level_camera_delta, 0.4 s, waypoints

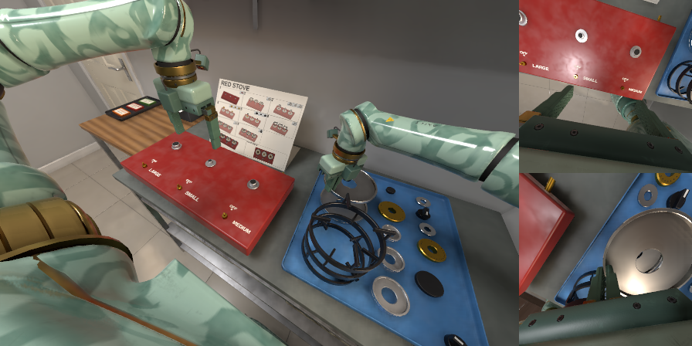R 214 400 335, -1 100 1, 93 0 36, 4. L -150 231 354, 0 100 0, 86 0 -52, 110. Base. Head 31 45. Camera 526, 0 71 70, 100 0 0

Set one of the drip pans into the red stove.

R484418462500456500496 L500500500 B500500500
